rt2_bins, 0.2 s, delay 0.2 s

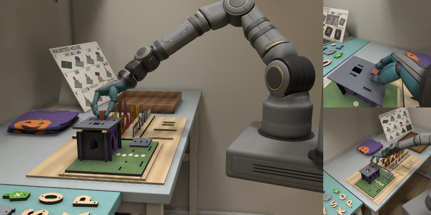R 546 170 129, -15 58 -80, 97 26 0, 12, tips 13 28 105, 18 52 105, 3 52 105. Base. Camera -94 1107 415, 42 -88 -23, -90 -43 -1

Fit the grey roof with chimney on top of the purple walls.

0 128 128 128 125 128 128 255 128 128 128 128 128 128 128 128 128 128 128 128
